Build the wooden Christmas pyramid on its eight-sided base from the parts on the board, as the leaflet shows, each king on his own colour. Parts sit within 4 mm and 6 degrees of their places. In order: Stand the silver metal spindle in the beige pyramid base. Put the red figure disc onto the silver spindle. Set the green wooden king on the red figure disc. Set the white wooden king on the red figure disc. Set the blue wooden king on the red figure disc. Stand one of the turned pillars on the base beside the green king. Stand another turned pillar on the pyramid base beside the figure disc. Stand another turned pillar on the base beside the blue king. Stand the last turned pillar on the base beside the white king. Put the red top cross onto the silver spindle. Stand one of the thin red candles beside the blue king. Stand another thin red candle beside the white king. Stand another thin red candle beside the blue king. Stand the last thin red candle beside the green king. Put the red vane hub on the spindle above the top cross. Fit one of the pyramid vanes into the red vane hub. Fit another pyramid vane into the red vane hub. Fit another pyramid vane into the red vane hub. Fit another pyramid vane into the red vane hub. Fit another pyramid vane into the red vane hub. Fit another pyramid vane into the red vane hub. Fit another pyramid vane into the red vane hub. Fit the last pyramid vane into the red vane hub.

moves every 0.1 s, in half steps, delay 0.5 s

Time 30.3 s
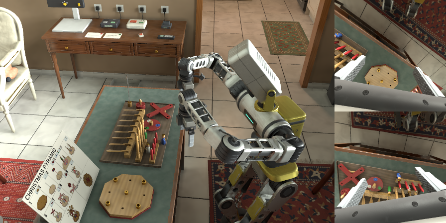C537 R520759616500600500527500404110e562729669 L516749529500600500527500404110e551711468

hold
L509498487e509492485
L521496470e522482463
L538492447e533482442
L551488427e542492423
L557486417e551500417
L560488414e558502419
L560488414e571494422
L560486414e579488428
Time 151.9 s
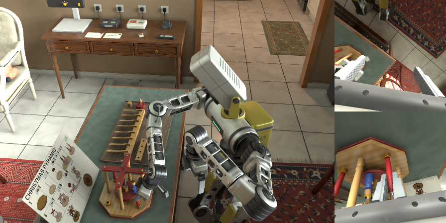C537 R458803489452587512475500403013e483728549 L520741459500600500530500405110e565713410

R500502500500500500513
hold
hold
hold
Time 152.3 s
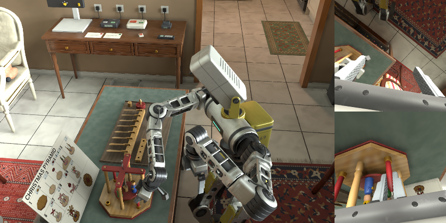C537 R458807489452587512475500403013e483730548 L520741459500600500530500405110e565713410

hold
hold
R510480498
R521458495
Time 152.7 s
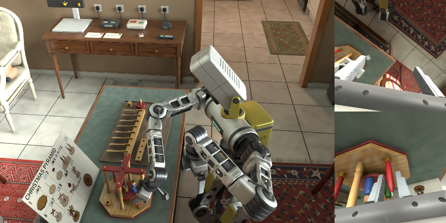C537 R458807489452587512475500403026e483730548 L520741459500600500530500405110e565713410

R527440493500498500500e503458503
R527426493500496500503e505448503
R515404494500488498500e500442516
R506390499499480496500e496436534
R502390514500468494500e490436556
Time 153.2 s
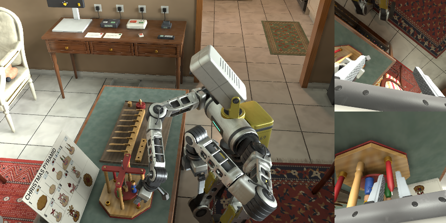C537 R459807489452587512475500403026e483729548 L520741459500600500530500405110e565713410

R504402532500456492500e483444579
R505438559502444491500e475464610
R506478581501434489500e470490634
R508510595503430489500e475512645
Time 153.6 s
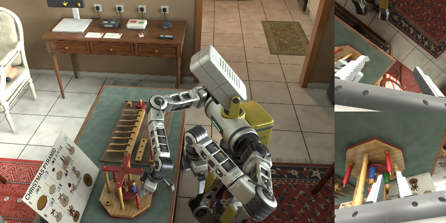C537 R464792487452587511478500402029e483718550 L520741459500600500530500405110e565713410

R510530603505428488500e487528648
R511542607507428488500e501538640
R511544609508428490500
R512546611510430491500
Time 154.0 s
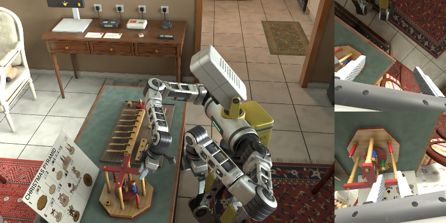C537 R465768494456590495513500401029e480707568 L520741459500600500530500405110e565714410

R512544611511430493500
R512544611513428495500
R512544612514428497500
R511544613512428499500e555528577
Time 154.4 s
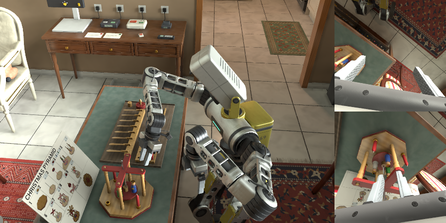C537 R467773516472593477562500422029e477711600 L520741459500600500530500405110e566713410

R510546609512430499500e554522567
R509558591511440501500
R507570566509454502500
R505564534506474500500
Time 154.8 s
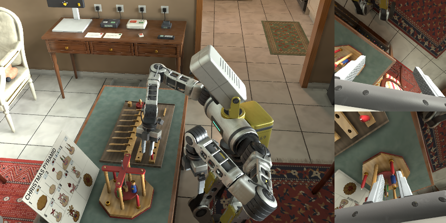C537 R470783541490596474594500465029e485721626 L520741459500600500530500405110e566713410

R502550508504490501500
R501528498
hold
hold
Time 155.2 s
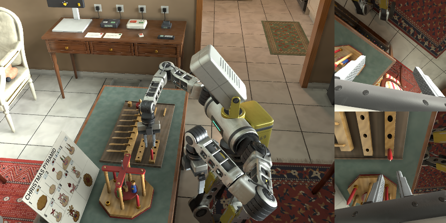C537 R473794564503598480599500515029e497728641 L520741459500600500530500405110e566713410

hold
R499512496
R499526494
R501530496
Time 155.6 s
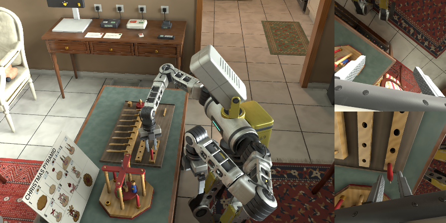C537 R473805568505599484596500527029e497731641 L520741459500600500530500405110e566713410

R501526496498500500500
R501516498
hold
hold
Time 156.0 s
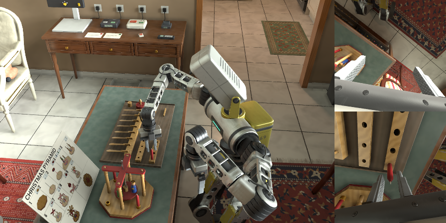C537 R474805568504599484596500527029e496731641 L520741459500600500530500405110e565713410

R500500500500500500471
hold
hold
hold
